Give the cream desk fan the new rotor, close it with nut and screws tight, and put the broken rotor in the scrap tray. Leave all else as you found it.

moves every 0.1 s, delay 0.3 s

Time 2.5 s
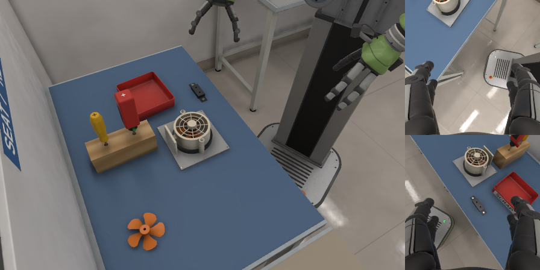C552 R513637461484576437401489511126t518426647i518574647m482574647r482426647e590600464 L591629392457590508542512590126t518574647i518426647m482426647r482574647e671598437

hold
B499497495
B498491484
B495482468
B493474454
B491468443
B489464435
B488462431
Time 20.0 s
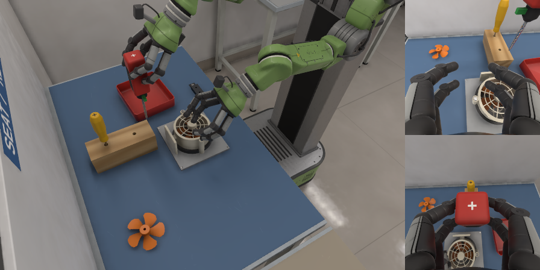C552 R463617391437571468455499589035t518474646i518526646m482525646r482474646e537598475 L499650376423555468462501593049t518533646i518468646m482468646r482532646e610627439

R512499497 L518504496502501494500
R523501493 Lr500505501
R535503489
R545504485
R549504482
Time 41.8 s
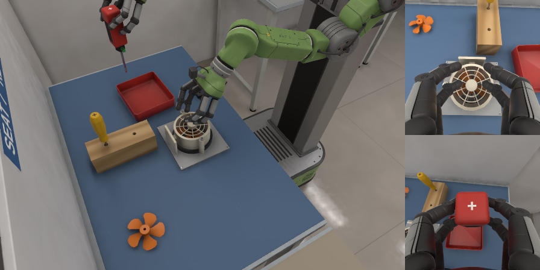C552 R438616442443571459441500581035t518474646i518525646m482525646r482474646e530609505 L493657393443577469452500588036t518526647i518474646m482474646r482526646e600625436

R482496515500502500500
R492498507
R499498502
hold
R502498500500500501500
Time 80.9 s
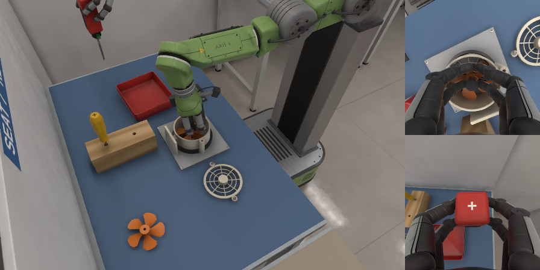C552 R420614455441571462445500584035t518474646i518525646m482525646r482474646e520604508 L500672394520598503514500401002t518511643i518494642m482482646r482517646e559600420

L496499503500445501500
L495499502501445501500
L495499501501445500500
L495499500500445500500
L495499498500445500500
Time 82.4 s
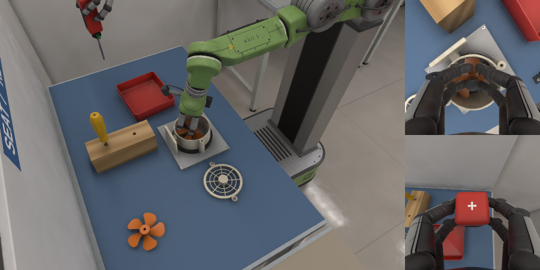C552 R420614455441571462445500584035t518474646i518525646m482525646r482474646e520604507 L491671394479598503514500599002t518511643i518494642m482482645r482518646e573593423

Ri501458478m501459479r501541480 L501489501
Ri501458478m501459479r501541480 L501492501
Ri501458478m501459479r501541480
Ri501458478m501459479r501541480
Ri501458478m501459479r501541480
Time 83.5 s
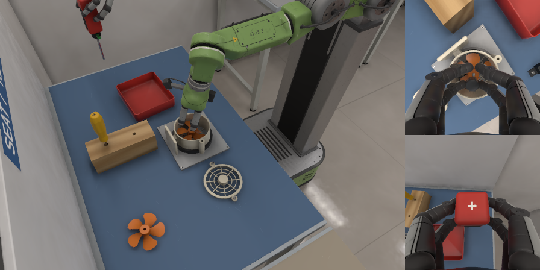C552 R420614455441571462445500584035t518474646i518525646m482525646r482474646e520604507 L495664393480598504520500598002t518511643i518494642m482482645r482518646e576591424

Ri501458478m501459479r501541480 L532502492500524498500
Ri501458478m501459479r501541480 L531503492500524499500
Ri501458478m501459479r501541480 L530505493500524499500
Ri501458478m501459479r501541480 L529509494501524499500
Ri501458478m501459479r501541480 L528513494501523499500
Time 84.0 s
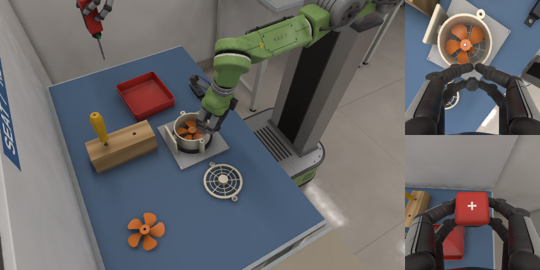C552 R420614455441571462445500584035t518474646i518525646m482525646r482474646e520604507 L511663389485598510558501581002t518511643i518494642m482482645r482518646e585593424

Ri501458478m501459479r501541480 L527517494501523500500
Ri501458478m501459479r501541480 L526521494501523501500
Ri501458478m501459479r501541480 L522524495501521501500
Ri501458478m501459479r501541480 L516525497501518501500
Ri501458478m501459479r501541480 L510522499501513500500
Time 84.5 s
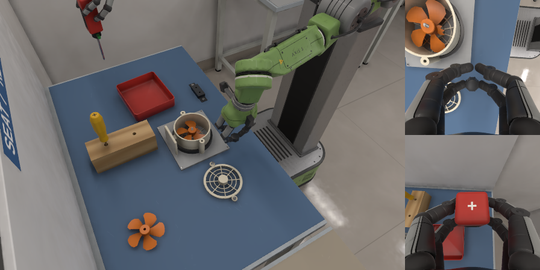C552 R420614455441571462445500584035t518474646i518525646m482525646r482474646e520604507 L527670386491598517588500548002t518511643i518494642m482482645r482518646e591597424

Ri501458478m501459479r501541480 L506517499500508500500
Ri501458478m501459479r501541480 L503512500500504500500
Ri501458478m501459479r501541480 L502508501
Ri501458478m501459479r501541480 L501504501t500504501i500495502m500506498r500493498
Ri501458478m501459479r501541480 Lt500510503i500487504m500498500r500502500
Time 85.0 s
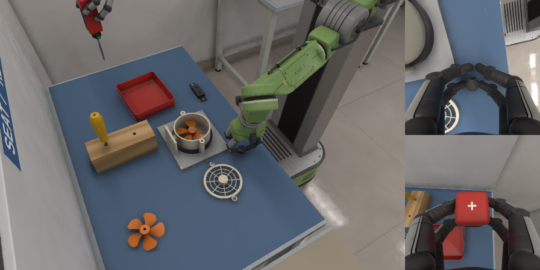C552 R420614455441571462445499584035t518474646i518525646m482525646r482474646e520604507 L533682384495598521597500524002t518511643i518494642m482482645r482518646e592603422

Ri501458478m501459479r501541480 Lt500514503i500482504m500493501r500507501
Ri501458478m501459479r501541480 Li500485503m500492501r500509501
Ri501458478m501459479r501541480 Lt500506501m500492501r500508501
Ri501458478m501459479r501541480 Lm500494501r500507501
Ri501458478m501459479r501541480 Lm500495501r500506501
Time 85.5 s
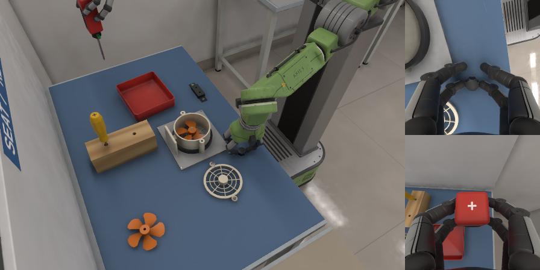C552 R420614455441571462445499584035t518474646i518525646m482525646r482474646e520604507 L533684384495598521597500523021t518520646i518483645m482480646r482520646e591604422

Ri501458478m501459479r501541480
Ri501458478m501459479r501541480
Ri501458478m501459479r501541480
Ri501458478m501459479r501541480 Lr500502500
Ri501458478m501459479r501541480
Ri501458478m501459479r501541480 L501498501r500501500
Ri501458478m501459479r501541480 L500488501499496500500m500498501e502499502
Ri501458478m501459479r501541480 L497477501498490500500m500501500r500498500e504499505
Ri501458478m501459479r501541480e499499499 L489472503496478500500m500503500r500497500e504504508
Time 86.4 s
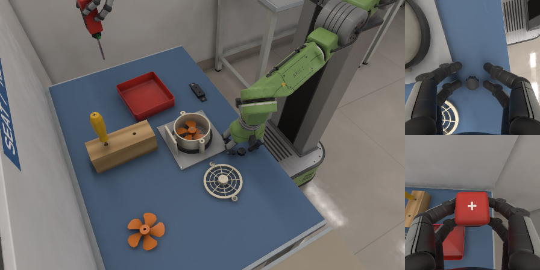C552 R420614455441571462445499584035t518474646i518525646m482525646r482474646e520604507 L533684384495598521597500523035t518526647i518474647m482473647r482528647e591604422

Ri501458478m501459479r501541480 L478472504495466499500
Ri501458478m501459479r501541480 L458476497495461500500
Ri501458478m501459479r501541480 L440481487495460502500i500501500
Ri501458478m501459479r501541480 L428486479496460504500t500499500m500501500r500499500
Ri501458478m501459479r501541480 L424489477497460505500m500502500
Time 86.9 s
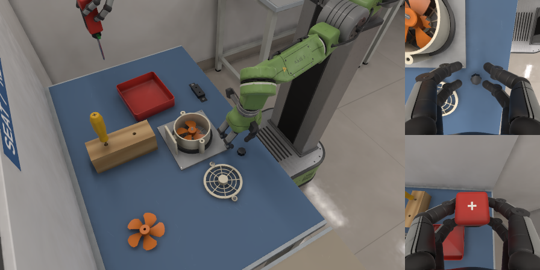C552 R420614455441571462445499584035t518474646i518525646m482525646r482474646e520604507 L529674385491599514588501547035t518526647i518474647m482473647r482527647e593604426

Ri501458478m501459479r501541480 L434490482497460507500m500501500
Ri501458478m501459479r501541480 L450491491497460509500
Ri501458478m501459479r501541480 L474493504497460511500
Ri501458478m501459479r501541480 L495495515498461512500t500499500i500501500m500502499r500499500
Ri501458478m501459479r501541480 L514497525499462513500m500501500
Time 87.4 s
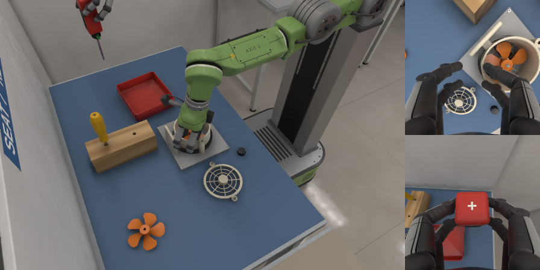C552 R419615455441571462445499584035t518474646i518525646m482525646r482474646e520604507 L493666375483598497532508594034t518525647i518475647m482475647r482525647e569596416

Ri501458478m501459479r501541480 L524498532500463514500
Ri501458478m501459479r501541480 L524500533501466513500
Ri501458478m501459479r501541480 L519500529502473511500
Ri501458478m501459479r501541480 L511500517501485507500
Ri501458478m501459479r501541480
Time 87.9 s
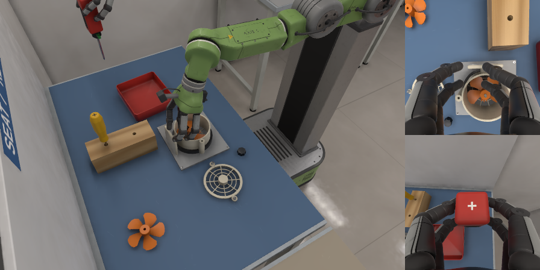C552 R420614455441571462445500584035t518474646i518525646m482525646r482474646e521604508 L486663381472593478458509590032t518524647i518476647m482476647r482524646e578599427

Ri501458478m501459479r501541480 L501501500501499500500
Ri501458478m501459479r501541480
Ri501458478m501459479r501541480
Ri501458478m501459479r501541480
Ri501458478m501459479r501541480
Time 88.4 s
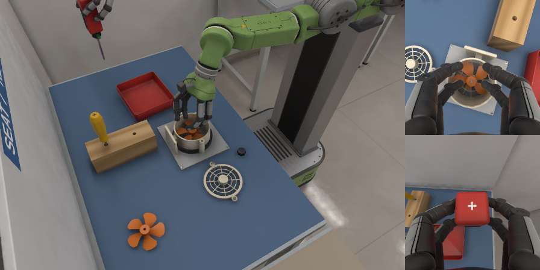C552 R420614455441571462445500584035t518474646i518525646m482525646r482474646e520604507 L493663391468590470430499572032t518524647i518476647m482476647r482524646e587600433

Ri501458478m501459479r501541480 L502499501
Ri501458478m501459479r501541480 L502499501
Ri501458478m501459479r501541480
Ri501458478m501459479r501541480
Ri501458478m501459479r501541480
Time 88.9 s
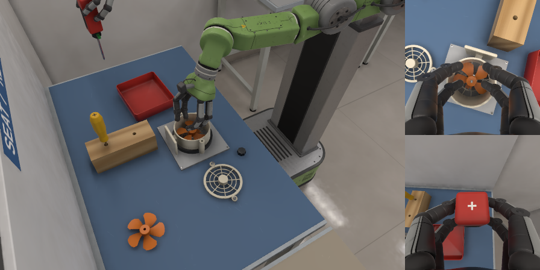C552 R420614455441571462445500584035t518474646i518525646m482525646r482474646e520604507 L493663391468590470430499572032t518524647i518476647m482476647r482524646e587600433

Ri501458478m501459479r501541480
Ri501458478m501459479r501541480 L501503500499500500500t500499500i500501500m500501500r500499500
Ri501458478m501459479r501541480e499498499 L501511500499499500500e497510500
Ri501458478m501459479r501541480 L501517500
Ri501458478m501459479r501541480 L502517499
Ri501458478m501459479r501541480 L502515500
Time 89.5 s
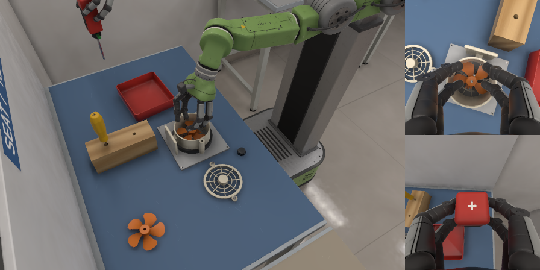C552 R420614455441571462445500584035t518474646i518525646m482525646r482474646e520604507 L493665391468590469430500572031t518523647i518477647m482477647r482524646e587601433

Ri501458478m501459479r501541480 L502515501
Ri501458478m501459479r501541480 L501510500
Ri501458478m501459479r501541480 L501504500
Ri501458478m501459479r501541480
Ri501458478m501459479r501541480 Lt500497500i500503500m500503500r500498500
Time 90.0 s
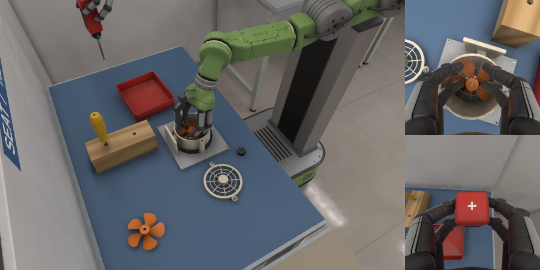C552 R420614455441571462445500584035t518474646i518525646m482525646r482474646e520604508 L493674391469590469430500571030t518523646i518477646m482477647r482523646e586605433

Ri501458478m501459479r501541480 Lt500495500i500505500m500506500r500495500
Ri501458478m501459479r501541480
Ri501458478m501459479r501541480 Lt500497500i500504500r500495500
Ri501458478m501459479r501541480 Lt500499499i500503499m500504498r500497499
Ri501458478m501459479r501541480 Lt500496498i500507497m500509496r500493497
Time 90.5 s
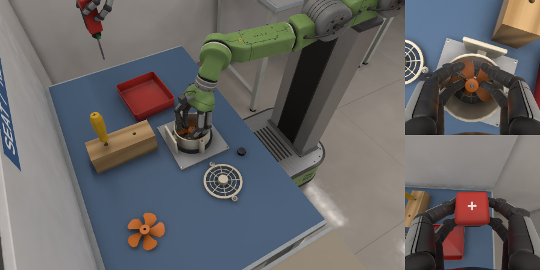C552 R420614455441571462445500584035t518474646i518525646m482525646r482474646e520604508 L493674391468590469430500571023t518519646i518480647m482479647r482521647e586605432

Ri501458478m501459479r501541480 Lt500495498i500508497m500511496r500492497
Ri501458478m501459479r501541480 Lt500495499i500507498m500511497r500491497
Ri501458478m501459479r501541480
Ri501458478m501459479r501541480
Ri501458478m501459479r501541480 Lt500505502i500493503m500501500r500498501
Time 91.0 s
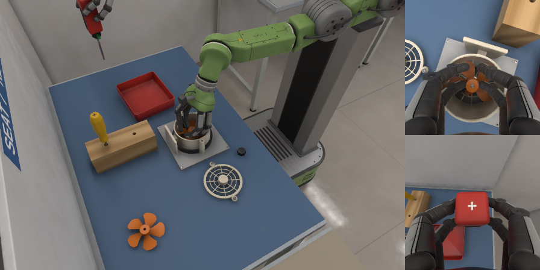C552 R420614455441571462445500584035t518474646i518525646m482525646r482474646e520604507 L493674391469590469430500571010t518514645i518488644m482482646r482518646e586605432

Ri501458478m501459479r501541480 Li500492503
Ri501458478m501459479r501541480
Ri501458478m501459479r501541480 Lm500502500r500497500
Ri501458478m501459479r501541480 Lm500503500
Ri501458478m501459479r501541480 L501495500r500496499
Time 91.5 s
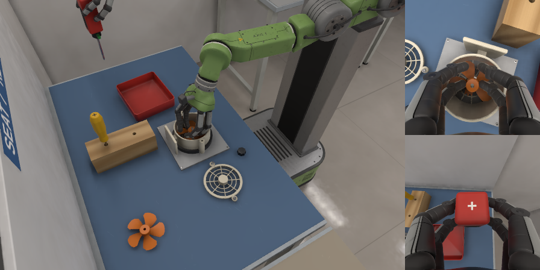C552 R420614455441571462445500584035t518474646i518525646m482525646r482474646e520604508 L493674391469590469430500571016t518516646i518485646m482481647r482519647e586605432

Ri501458478m501459479r501541480 L502488500m500504500
Ri501458478m501459479r501541480 L501481500
Ri501458478m501459479r501541480 L501477500m500505499r500495499
Ri501458478m501459479r501541480 L501475500
Ri501458478m501459479r501541480 L501478500m500506498r500495498
Ri501458478m501459479r501541480 L501486500r500494498
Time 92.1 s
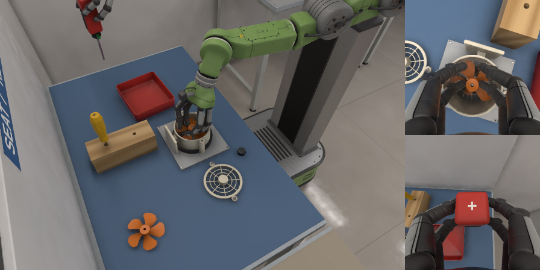C552 R420614455441571462445500584035t518474646i518525646m482525646r482474646e520604507 L493670391468590469430500571018t518517646i518483646m482481648r482519647e587604433

Ri501458478m501459479r501541480
Ri501458478m501459479r501541480 Lm500507498r500494498
Ri501458478m501459479r501541480
Ri501458478m501459479r501541480 Le497515499
Ri501458478m501459479r501541480 Lm500507497r500493497e497515499
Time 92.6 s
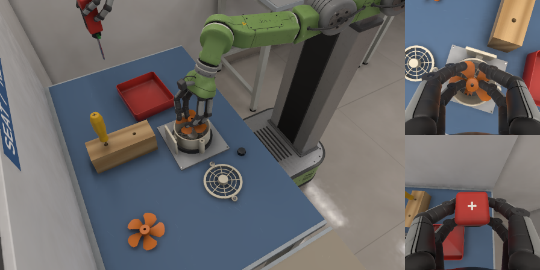C552 R420614455441571462445500584035t518474646i518525646m482525646r482474646e520604507 L493661391468590469430500571018t518517646i518483646m482481647r482518647e587601433

Ri501458478m501459479r501541480 Lm500508497e497512499
Ri501458478m501459479r501541480 Le497511499
Ri501458478m501459479r501541480 Lm500508497e497506499
Ri501458478m501459479r501541480 L498499504500501500500r500492497
Ri501458478m501459479r501541480 L491499512500503499500m500508497
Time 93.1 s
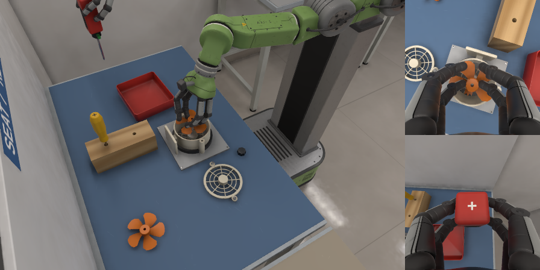C552 R420614455441571462445500584035t518474646i518525646m482525646r482474646e520604508 L493662391469590469430500571018t518517646i518483646m482481647r482518647e587602433

Ri501458478m501459479r501541480 L484500521500507499500m500509497
Ri501458478m501459479r501541480 L476499529501512499500r500491498
Ri501458478m501459479r501541480 L471499534501516499500
Ri501458478m501459479r501541480 L471499535501518499500
Ri501458478m501459479r501541480 L473500534501518499500m500510497
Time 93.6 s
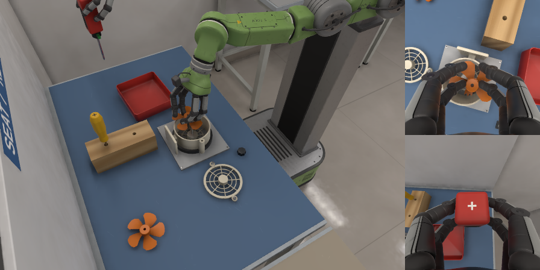C552 R420614455441571462445499584035t518474646i518525646m482525646r482474646e520604507 L489662396468590471434501575018t518517646i518483646m482482647r482518646e584602433

Ri501458478m501459479r501541480 L474500532501518500500r500490497
Ri501458478m501459479r501541480 L474501531501518501500
Ri501458478m501459479r501541480 L475503532501518501500
Ri501458478m501459479r501541480 L474506533501517502500
Ri501458478m501459479r501541480 L472508535500517502500m500511497
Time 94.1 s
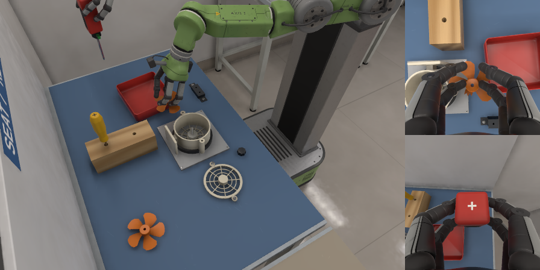C552 R420614455441571462445499584035t518474646i518525646m482525646r482474646e521604508 L472662414463591483461501592018t518517646i518483646m482482647r482518647e573601435

Ri501458478m501459479r501541480 L474509533500516502500r500489496
Ri501458478m501459479r501541480 L479507528500512502500
Ri501458478m501459479r501541480 L487505519501507502500m500511496
Ri501458478m501459479r501541480 L495501508501503502500r500489496
Ri501458478m501459479r501541480 L501500501
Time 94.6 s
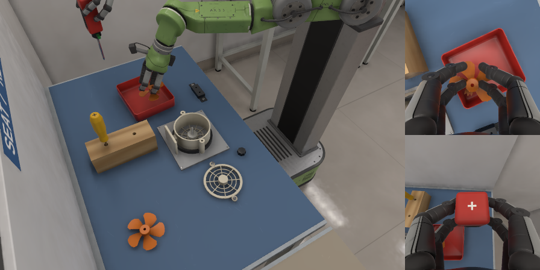C552 R420614455441571462445499584035t518474646i518525646m482525646r482474646e521604508 L457666433458591496492501600018t518517646i518483646m482482647r482518647e560599438

Ri501458478m501459479r501541480 Lm500512496r500488496
Ri501458478m501459479r501541480
Ri501458478m501459479r501541480
Ri501458478m501459479r501541480
Ri501458478m501459479r501541480 L501499499m500512495
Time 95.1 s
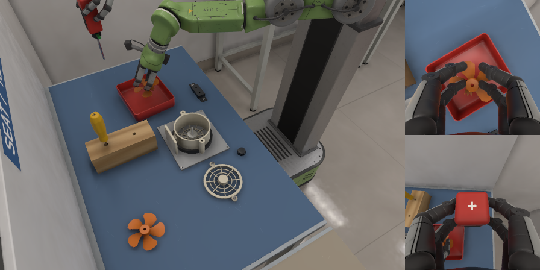C552 R420614455441571462445500584035t518474646i518525646m482525646r482474646e521604508 L453668438457590499498500600018t518517646i518483646m482482647r482518647e557599440

Ri501458478m501459479r501541480 L501499499
Ri501458478m501459479r501541480 L501499499m500513495r500487496
Ri501458478m501459479r501541480
Ri501458478m501459479r501541480
Ri501458478m501459479r501541480 Lr500487495
Ri501458478m501459479r501541480 L502506499
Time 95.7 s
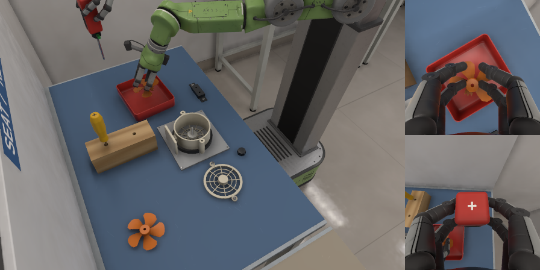C552 R420614455441571462445500584035t518474646i518525646m482525646r482474646e521604508 L452668438456590499498500600018t518517646i518483646m482482647r482518647e557599439

Ri501458478m501459479r501541480 L503515499r500486495
Ri501458478m501459479r501541480 L503519499
Ri501458478m501459479r501541480 L502518500m500514495
Ri501458478m501459479r501541480 L502514500
Ri501458478m501459479r501541480 L502511500r500486495
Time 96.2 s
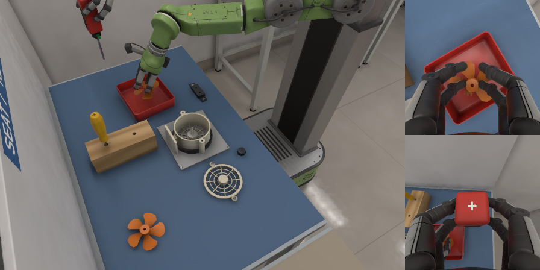C552 R420614455441571462445500584035t518474646i518525646m482525646r482474646e521604508 L453671438457590499498500600018t518517646i518483646m482482647r482518647e556600439

Ri501458478m501459479r501541480 L502508500
Ri501458478m501459479r501541480 L502506500t500502500i500498500m500512495r500488495
Ri501458478m501459479r501541480 Lt500508500i500492500m500506496r500494496
Ri501458478m501459479r501541480 Lt500510500i500490500m500501497r500498496
Ri501458478m501459479r501541480 Lm500500497r500500497
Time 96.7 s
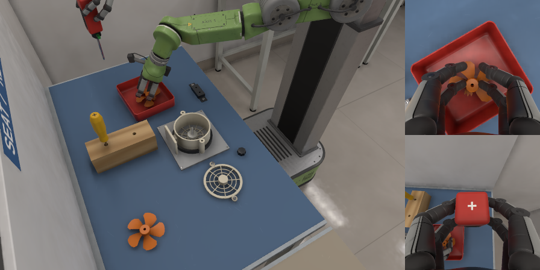C552 R420614455441571462445500584035t518474646i518525646m482525646r482474646e521604508 L453679438457590499498500600018t518517646i518483646m482482647r482518647e555602439

Ri501458478m501459479r501541480 Li500495500m500499498r500502498
Ri501458478m501459479r501541480 Lm500498499r500503499
Ri501458478m501459479r501541480 Lm500496501r500504501
Ri501458478m501459479r501541480 Lm500495502r500505502
Ri501458478m501459479r501541480 Lm500494503r500506503
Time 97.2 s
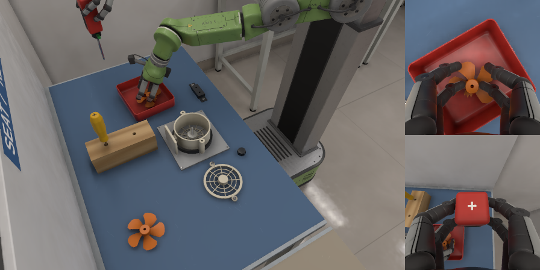C552 R420614455441571462445500584035t518474646i518525646m482525646r482474646e521604508 L453680438456590499498500600037t518527647i518474646m482481644r482519644e555603439

Ri501458478m501459479r501541480
Ri501458478m501459479r501541480 Lm500497501
Ri501458478m501459479r501541480
Ri501458478m501459479r501541480 L502490499
Ri501458478m501459479r501541480e498498499 L502479497e504500499
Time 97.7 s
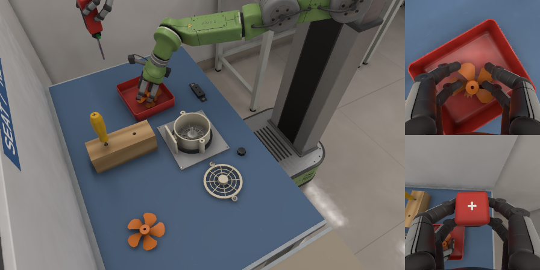C552 R420614455441571462445500584035t518474646i518525646m482525646r482474646e521604508 L453680438456590499498500600039t518527646i518472646m482474647r482527646e555603439

Ri501458478m501459479r501541480 L505472486500498500500
Ri501458478m501459479r501541480 L509471472500496500500t500499500i500501500m500501500
Ri501458478m501459479r501541480 L512476461500495500500
Ri501458478m501459479r501541480 L513483455500495499500r500499500
Ri501458478m501459479r501541480 L513487452500494499500
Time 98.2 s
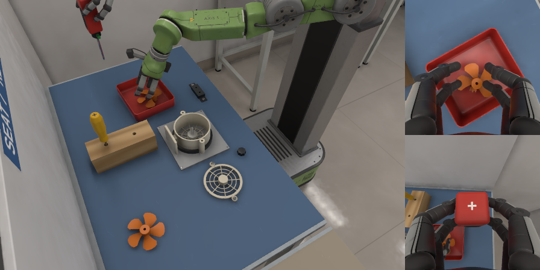C552 R420614455441571462445500584035t518474646i518525646m482525646r482474646e521604508 L454671433456590498496500600039t518527646i518472646m482473647r482527647e557603438

Ri501458478m501459479r501541480 L513490452500494499500t500499500i500501500m500501500
Ri501458478m501459479r501541480 L514492453500494500500
Ri501458478m501459479r501541480 L514494453500493500500i500501500r500499500
Ri501458478m501459479r501541480 L514496453500493500500
Ri501458478m501459479r501541480 L514497452499493500500t500499500i500501500m500501500r500499500
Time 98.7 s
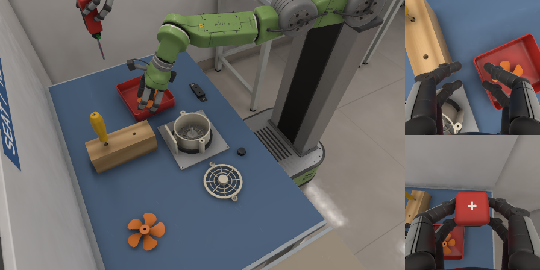C552 R420614455441571462445500584035t518474646i518525646m482525646r482474646e521604508 L460663409457590494486500599037t518526646i518474646m482474647r482526647e562601430

Ri501458478m501459479r501541480 L514499452499493500500t500497499i500504499m500505499r500496499
Ri501458478m501459479r501541480 L514500453499493500500t500499500i500501500m500501500r500499500
Ri501458478m501459479r501541480 L514503453500493500500
Ri501458478m501459479r501541480 L513506453500494500500
Ri501458478m501459479r501541480 L513511455499495500500
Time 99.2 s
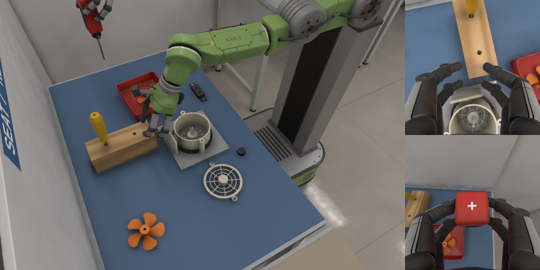C552 R420614455441571462445500584035t518474646i518525646m482525646r482474646e521604508 L467662385458590489475500597034t518525646i518475646m482475646r482525646e565600421

Ri501458478m501459479r501541480 L513515457499495501500
Ri501458478m501459479r501541480 L511515465499496501500
Ri501458478m501459479r501541480 L509513475499497500500
Ri501458478m501459479r501541480 L506507486
Ri501458478m501459479r501541480
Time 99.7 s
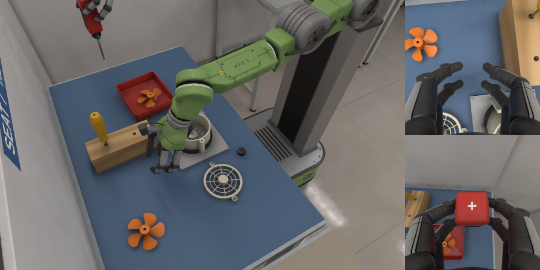C552 R420614455441571462445500584035t518474646i518525646m482525646r482474646e521604508 L473667359459590485464500593033t518524646i518476646m482476646r482524646e564599410

Ri501458478m501459479r501541480
Ri501458478m501459479r501541480 L501499502
Ri501458478m501459479r501541480
Ri501458478m501459479r501541480 B505504500
Ri501458478m501459479r501541480 B515513500
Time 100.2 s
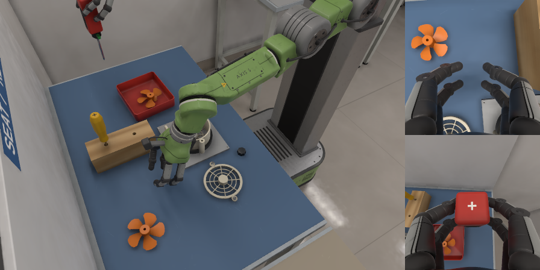C552 R420614455441571462445499584035t518474646i518525646m482525646r482474646e521604508 L476671352460590483462500592033t518524646i518476646m482476647r482524646e563600406

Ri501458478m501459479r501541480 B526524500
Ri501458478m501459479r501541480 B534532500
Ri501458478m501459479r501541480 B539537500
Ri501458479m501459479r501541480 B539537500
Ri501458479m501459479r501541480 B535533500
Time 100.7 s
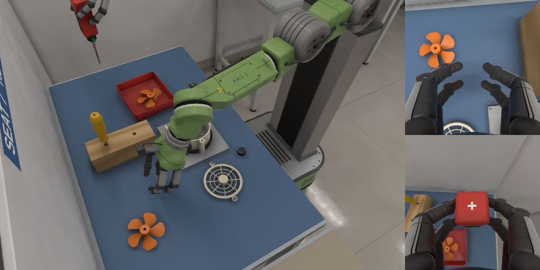C552 R417614447441571461445500584035t518474646i518525646m482525646r482474646e518604500 L472670343460590482462501592033t518524646i518476646m482476647r482524646e560600399

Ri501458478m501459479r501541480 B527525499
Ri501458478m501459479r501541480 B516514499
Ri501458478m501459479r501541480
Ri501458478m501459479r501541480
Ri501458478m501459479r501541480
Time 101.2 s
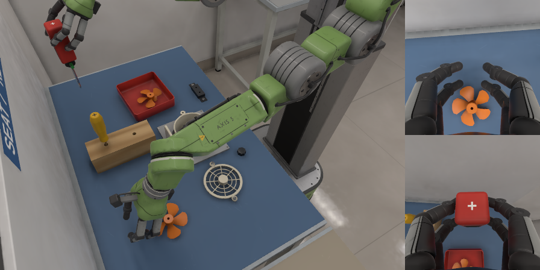C552 R408615420441571462445499584035t518474646i518525646m482525646r482474646e510604475 L464673318460590484462500592033t518524646i518476646m482476647r482524646e552600374

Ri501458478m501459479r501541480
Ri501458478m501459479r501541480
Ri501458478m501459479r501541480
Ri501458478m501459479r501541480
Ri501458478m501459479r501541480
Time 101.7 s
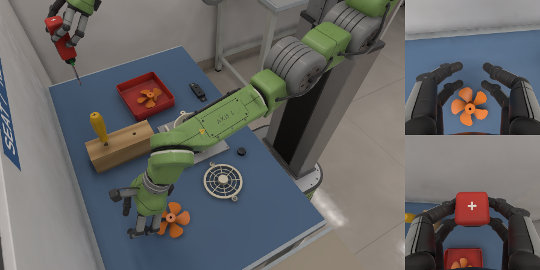C552 R408614422441571462445500584035t518474646i518525646m482525646r482474646e509604474 L464671319460590483462501593033t518524646i518476646m482476647r482524646e551600372

Ri501458478m501459479r501541480
Ri501458478m501459479r501541480
Ri501458478m501459479r501541480 L505500502t500499500i500502500m500502500r500498500
Ri501458478m501459479r501541480 L514503505t500495499i500507498m500508498r500493498
Ri501458478m501459479r501541480 L523505510t500499500i500501500m500501500r500499500
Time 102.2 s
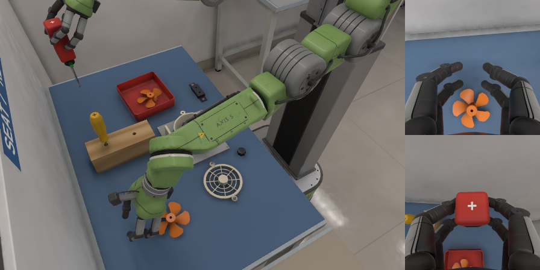C552 R408614421441571462445499584035t518474646i518525646m482525646r482474646e509604474 L464671318460590483462500592033t518524646i518476646m482476647r482524646e551600372

Ri501458478m501459479r501541480 L531506514500499501500
Ri501458478m501459479r501541480 L532507514
Ri501458478m501459479r501541480 L526510512
Ri501458479m501459479r501541480 L516513508
Ri501458479m501459479r501541480 L507516503
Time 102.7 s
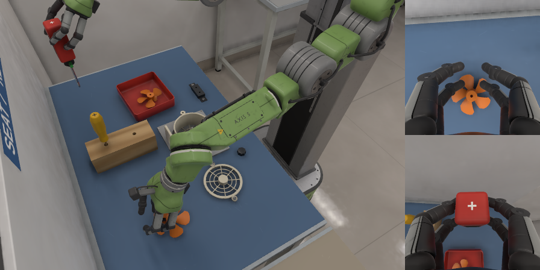C552 R408614421441571462445499584035t518474646i518525646m482525646r482474646e509604474 L472673322459590483461500592028t518522646i518478646m482479646r482522646e560605378

Ri501458478m501459479r501541480 L502514500
Ri501458478m501459479r501541480 L501507500
Ri501458478m501459479r501541480
Ri501458478m501459479r501541480
Ri501458478m501459479r501541480
